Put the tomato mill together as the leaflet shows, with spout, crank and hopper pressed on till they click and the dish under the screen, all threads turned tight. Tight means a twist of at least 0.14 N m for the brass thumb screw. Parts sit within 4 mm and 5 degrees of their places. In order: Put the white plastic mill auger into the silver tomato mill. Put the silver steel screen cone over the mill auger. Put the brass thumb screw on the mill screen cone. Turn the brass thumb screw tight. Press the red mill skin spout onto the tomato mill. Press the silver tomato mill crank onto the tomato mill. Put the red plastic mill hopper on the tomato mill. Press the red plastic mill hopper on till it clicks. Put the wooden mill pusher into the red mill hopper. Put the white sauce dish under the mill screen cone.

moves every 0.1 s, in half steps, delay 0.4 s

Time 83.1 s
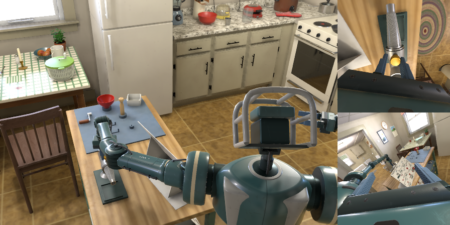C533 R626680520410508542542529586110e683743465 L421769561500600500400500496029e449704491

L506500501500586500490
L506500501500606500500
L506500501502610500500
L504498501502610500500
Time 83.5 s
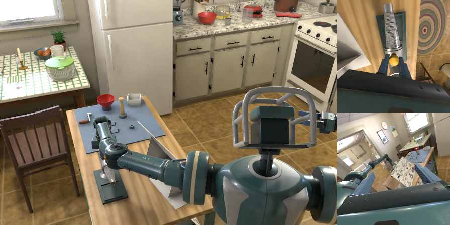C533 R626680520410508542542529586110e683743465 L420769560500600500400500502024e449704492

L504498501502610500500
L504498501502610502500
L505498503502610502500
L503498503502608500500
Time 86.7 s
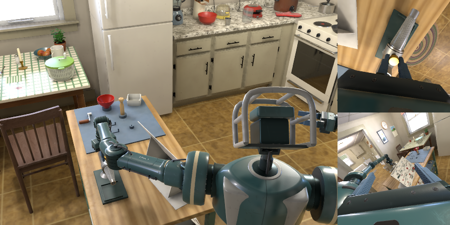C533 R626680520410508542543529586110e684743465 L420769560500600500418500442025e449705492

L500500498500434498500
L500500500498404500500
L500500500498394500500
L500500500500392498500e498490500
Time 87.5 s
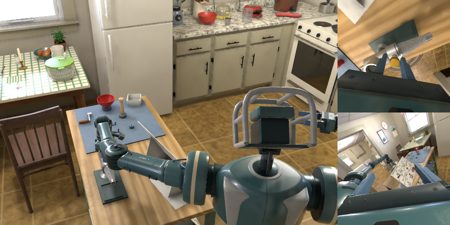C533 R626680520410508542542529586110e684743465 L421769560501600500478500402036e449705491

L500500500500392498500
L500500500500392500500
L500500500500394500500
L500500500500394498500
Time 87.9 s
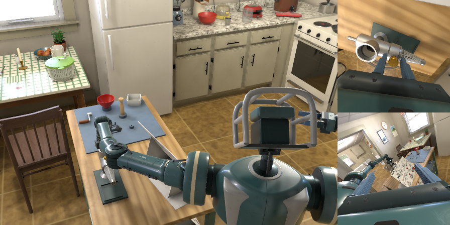C533 R626680520410508542542529586110e684743465 L421768560501600500556500417036e449704491

L500500500498394498500
L500500500498392498500
L500500500498394500500
L500500500500394500500
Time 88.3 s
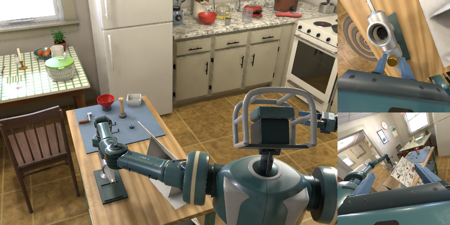C533 R626680520410508542542529586110e684743465 L421768560501600501600499494036e449704491

L500500500500394500500
L500500500498394498500
L500500500498392498500
L500500500500392500500
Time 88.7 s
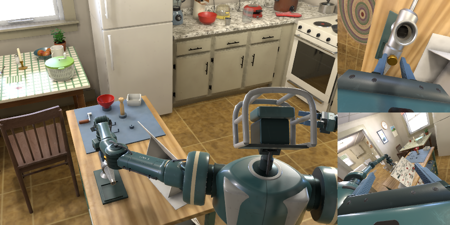C533 R626680520410508542542529586110e684743465 L421768560501600500580499561036e449704492

L500500500500392500500
L500500500500394498500
L500500500498394498500
L500500500498392498500
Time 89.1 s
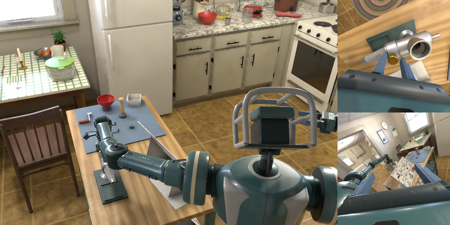C533 R626680520410508542542529586110e684743465 L421768560501600500510500599036e449705492

L500500500500392500500e498494498
L500500500500392500500
L500500500500392498500
L500500500498416498500
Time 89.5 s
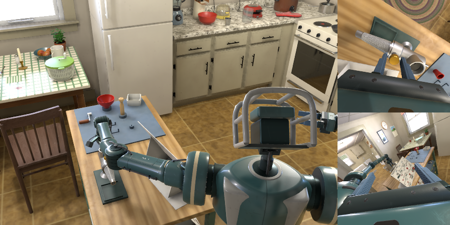C533 R626680520410508542542529586110e684743465 L421768560501600500435500576036e449705491

L500500500498460498500
L500500500500490500500
hold
hold
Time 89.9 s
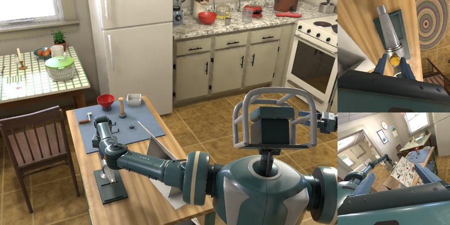C533 R626680520410508542542529586110e684743465 L421768560501600501400501507036e449704491

L500500500500502500481
hold
hold
hold
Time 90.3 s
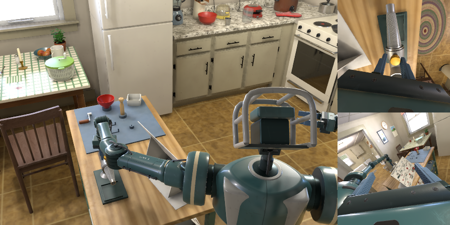C533 R626680520410508542542529586110e684743465 L421768561501600500400501497036e449704491

hold
hold
L506500501500524498490
L506500501500568500500
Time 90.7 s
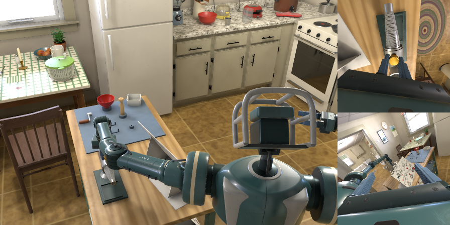C533 R626680520410508542542529586110e684743465 L420769560500600501400500497024e449704491

L506500501500598500500
L506500501500608500500
L506500501502610500500
L504500501502610500500
L504500501502610500500
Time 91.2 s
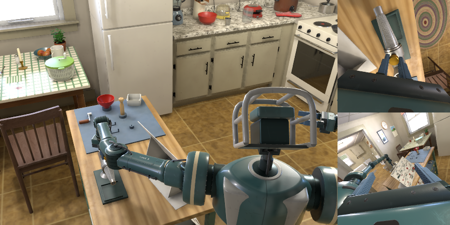C533 R626680520410508542542529586110e684743465 L420769560500600500408500539024e449705491

L504500501502608502500
L503500503502608502500
L503500503502610500500
L503500503502610500500
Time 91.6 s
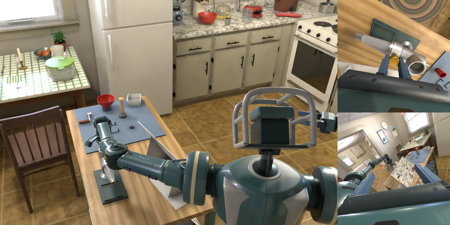C533 R626680520410508542542529586110e684743465 L421769560501600500456500590024e449705491

L503500505502610500500
L503500505504610499500e498492502
L503500505504610499500
L504498507504610499500
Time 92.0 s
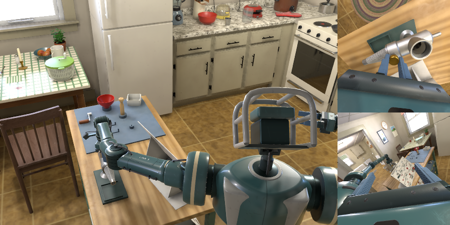C533 R626680520410508542542529586110e684743465 L421769560501600499535500594024e449705492

L506498507504608499500
L506498507504608499500
L506498507503610497500
L508498507503610497500
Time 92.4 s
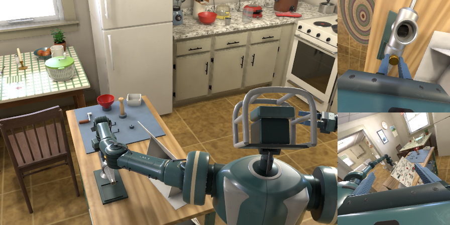C533 R626680520410508542542528586110e683743465 L420769560500600499592500539024e449704492

L508498507504608499500
L508498507502612500500
L510498506502610500500
L510498506502610500500
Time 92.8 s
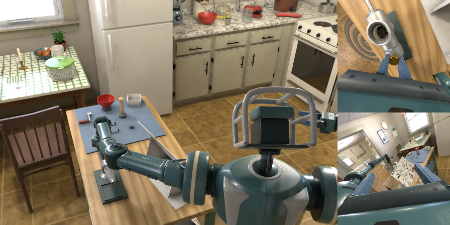C533 R626680520410508542542528586110e683743465 L420769560500600499592500460024e449704491

L510498506502610498500
L509498504502610498500
L509498504502608498500
L511498504502610498500
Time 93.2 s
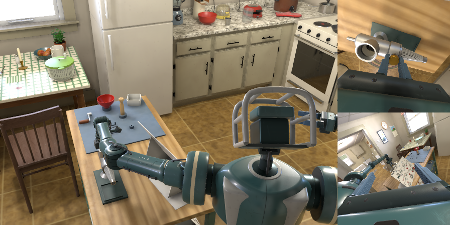C533 R626680520410508542542529586110e683743465 L420769560500600500534500406024e449704491

L511498504502610500500
L511498502502586498500
L509498502502542498500
hold
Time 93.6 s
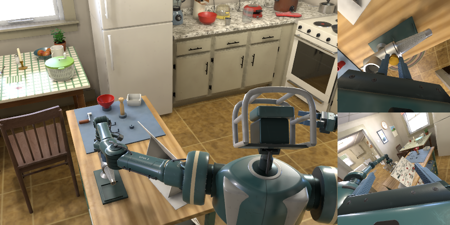C533 R626680520410508542543529586110e683743465 L420769560500600500455500411024e449705492

hold
L509498502500502498512
hold
L506498501
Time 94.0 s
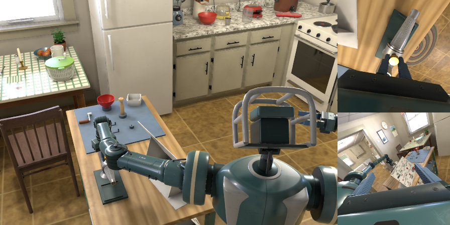C533 R626680520410508542543529586110e683743465 L420769560500600500418500442024e449705491

hold
L498500500502492498500
L500500500500454498500
L500500500500414500500
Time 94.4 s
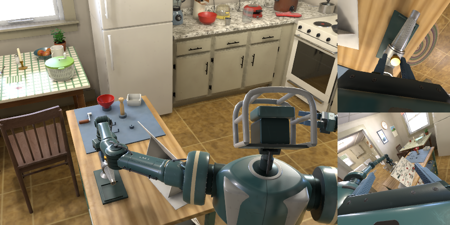C533 R626680520410508542542529586110e683743465 L421768561500600500418500443036e449705492

L500500500500398500500
L500500498498394498500
L500500500498392498500e502494500
L500500502500394500500
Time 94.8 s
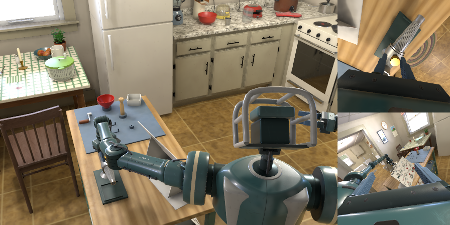C533 R626680520410508542542529586110e683743465 L421768561501600500434501425036e449705492

L500500500500394500500
L500500498500394498500
L500500500500394498500
L500500500498392498500
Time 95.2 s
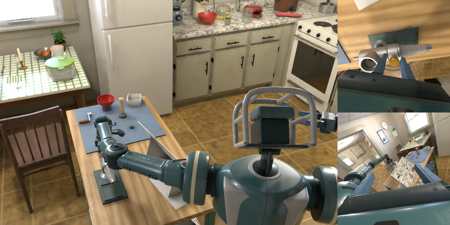C533 R626680520410508542542529586110e683743465 L421768561501600500508500400036e449705492

L500500500498392498500
L500500500500392500500
L500500500500392500500
L500500500498394500500
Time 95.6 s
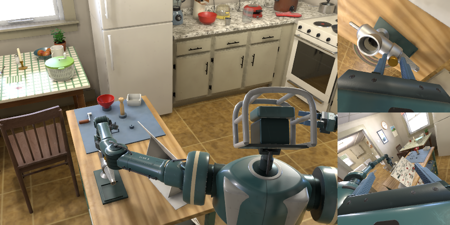C533 R626680520410508542542529586110e684743465 L421768560501600500584499446036e449705492

L500500500498394498500
L500500500500392498500
L500500500500394500500
L500500500498392500500
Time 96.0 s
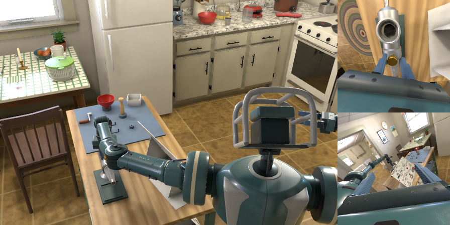C533 R626680520410508542542529586110e684743465 L421768560501600501599499514036e449705491

L500500500498392498500e501492504
L500500500500394498500
L498498500500394500500
L500500500498394500500
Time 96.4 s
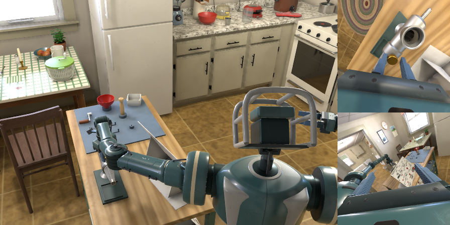C533 R626680520410508542542529586110e684743465 L421768560501600501558499581036e449705491

L500500500498392498500
L500500500500392498500
L500500500500392500500
L500500500498394500500
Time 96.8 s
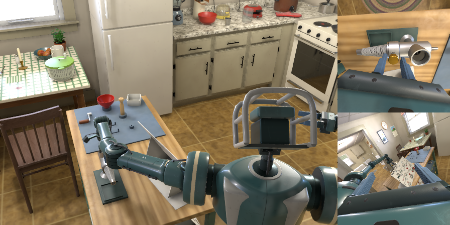C533 R626680520410508542542529586110e684743465 L421768560501600501481500598036e449704491

L500500500498394498500
L502502500500402498500
L500502500500438500500
L500500500500478500500
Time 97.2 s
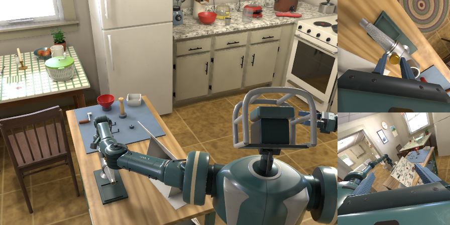C533 R626680520410508542542529586110e684743465 L421768561500600501415500553036e449704491

hold
hold
L500500498500502500481
hold
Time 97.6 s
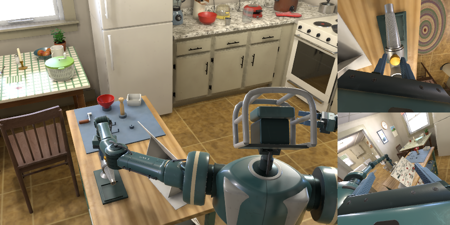C533 R626680520410508542542529586110e684743465 L421769561500600500400500498036e449704491

L500500500
hold
L506500501500508498500
L506500501500546498500
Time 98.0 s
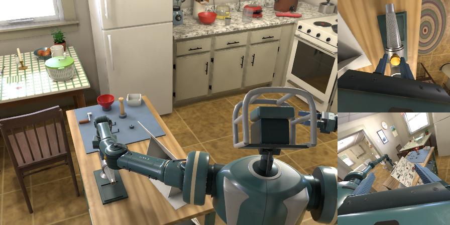C533 R626680520410508542542529586110e684743465 L421769560500600501400500498029e449704491

L506500501500586500490
L506500501500604500500
L506500501500608500500
L505500503502610500500
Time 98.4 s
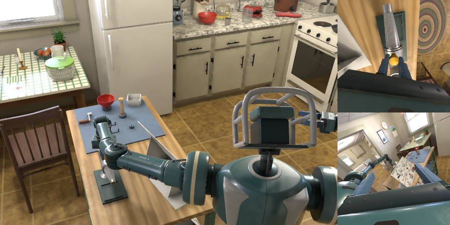C533 R626680520410508542542529586110e684743465 L420769560500600500400500505024e449704491

L505500503502608500500
L505500503502610500500
L505500503502610500500
L505500503502610502500
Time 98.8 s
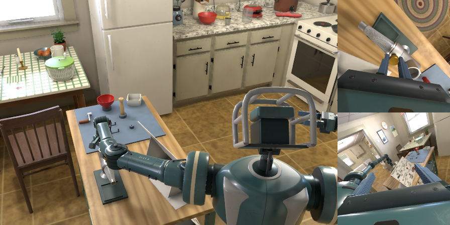C533 R626680520410508542542529586110e684743465 L420769560501600500431500572024e449705491

L505500503502610500500
L505498505504610499500
L505498505504610499500e498490498
L505498505504610499500
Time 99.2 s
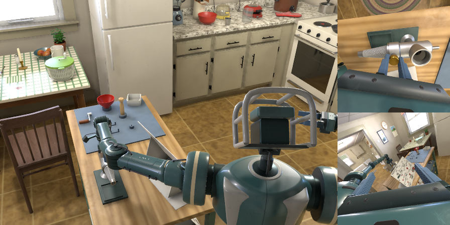C533 R626680520410508542542529586110e684743465 L421769560501600499506501600024e449705492

L505498505504608499500
L505498505502610500500
L505498505502610498500
L506498507502610498500
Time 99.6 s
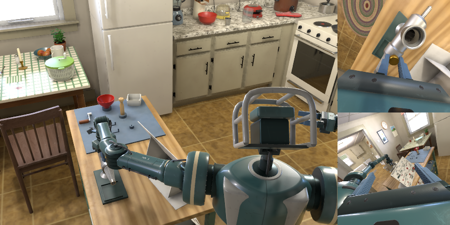C533 R626680520410508542542528586110e684743465 L420769560500600499576500565024e449704491

L508498507502610500500
L508498507504610499500
L508498507503610497500
L508498507502610498500
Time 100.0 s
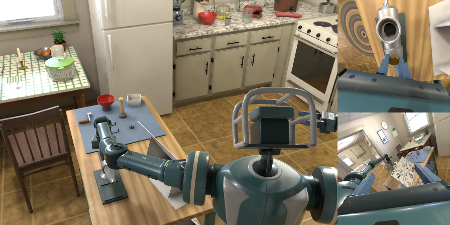C533 R626680520410508542542528586110e684743465 L420769560500600499599500489024e449704491

L508498507502610500500
L509498504502610500500
L509498504502610500500
L509498504502610498500
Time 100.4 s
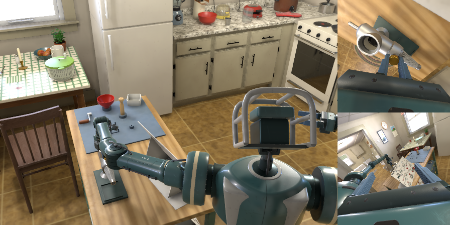C533 R626680520410508542542528586110e684743465 L420769560500600500560500420024e449704491

L509498504502610498500
L509498504502612498500
L509498502502604498500
L509498502502564498500
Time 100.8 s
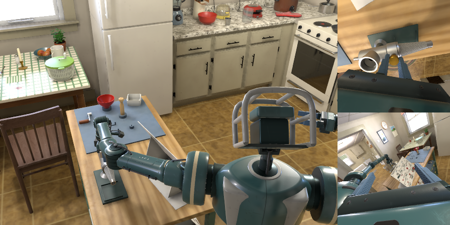C533 R626680520410508542543529586110e684743465 L420769560500600500474500404024e449705492

L509498502502524498500
hold
hold
L509498502502502498512
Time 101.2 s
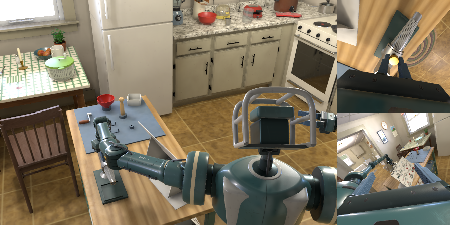C533 R626680520410508542543529586110e684743465 L420769560500600500420500440024e449705492

hold
hold
hold
L498500500500474498500
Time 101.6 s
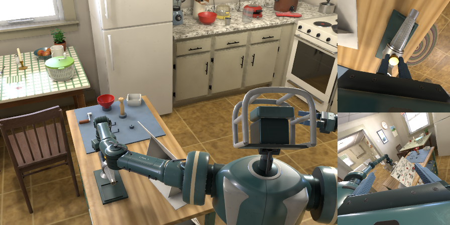C533 R626680520410508542543529586110e684743465 L420769560500600500418500443025e449705491

L500500500500432498500
L500500500500404500500
L500500500498394500500
L500500500498392498500
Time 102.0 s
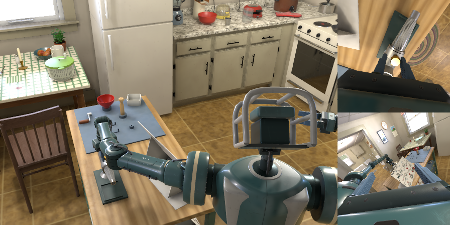C533 R626680520410508542543529586110e684743465 L421769560501600500419501442036e449705491

L500500500500394498500e498494502
L500500500500394500500
L500500500500392500500
L500500500498392498500
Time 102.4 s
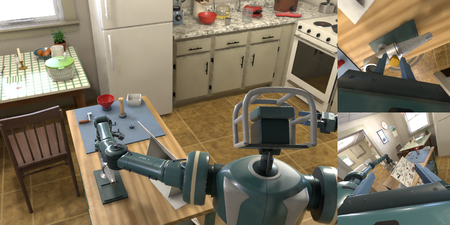C533 R626680520410508542542529586110e684743465 L421768560501600500478500403036e449705491

L500500500498394498500
L500500500500394500500
L500500500500392500500
L500500500500392498500
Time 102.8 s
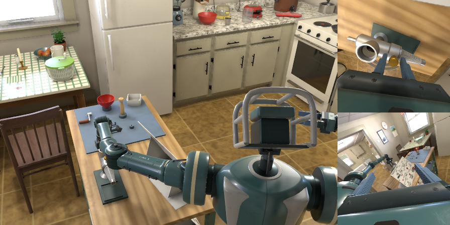C533 R626680520410508542542529586110e684743465 L421769560501600501556500417036e449704491

L500500500498394498500
L500500500498394500500
L500500500500392500500
L500500500500392500500
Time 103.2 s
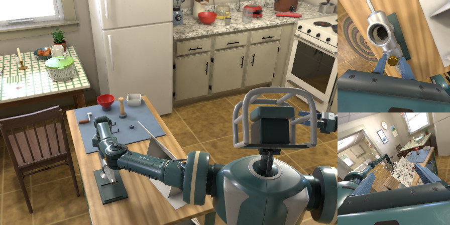C533 R626680520410508542542529586110e684743465 L421768560501600501599499484036e449705491

L500500500500394498500
L500500500498392498500
L500500500498392498500
L500500500500392500500e498492498
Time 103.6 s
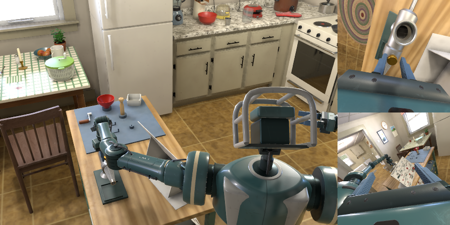C533 R626680520410508542542529586110e684743465 L421769560501600501580499560036e449705491

L500500500500394500500
L500498500500394498500
L500500500498394498500
L500500500498392498500
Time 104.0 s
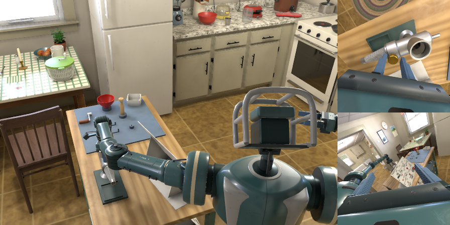C533 R626680520410508542542529586110e684743465 L421769561501600501500499600036e449704491

L500500500498392498500
L500500498498392500500
L500500500500392500500
L500500500500418500500
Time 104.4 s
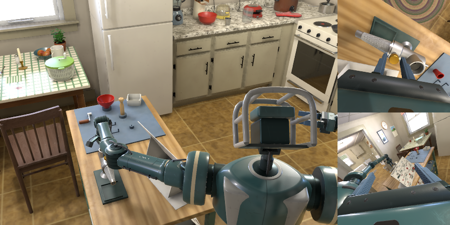C533 R626680520410508542542529586110e683743465 L421768561501600500435500576036e449704491

L500500500500460498500
hold
hold
hold
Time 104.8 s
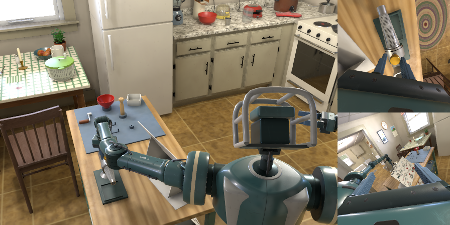C533 R626680520410508542542529586110e683743465 L421768560500600501400500507036e449704491

L500500500500500500476
hold
hold
L506500501
hold
